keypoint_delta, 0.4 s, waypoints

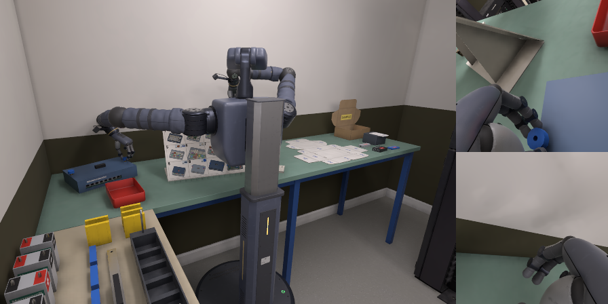R 22 218 1580, 0 100 0, 8 0 100, 30, tips 15 24 124, 24 69 125, 6 69 125, -10 40 66, -21 39 60. L -548 465 1333, 0 100 0, -99 0 15, 18, tips 14 -29 124, 23 -63 125, 5 -61 125, -10 -43 56, -22 -42 51. Base. Camera 547, 0 31 95, 100 -1 0

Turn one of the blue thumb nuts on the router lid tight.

R501500499499499501499499501t499500500r500500499l500500500 L501500498496500471501500528t501503500i500496500m500496500r500500500l500500500
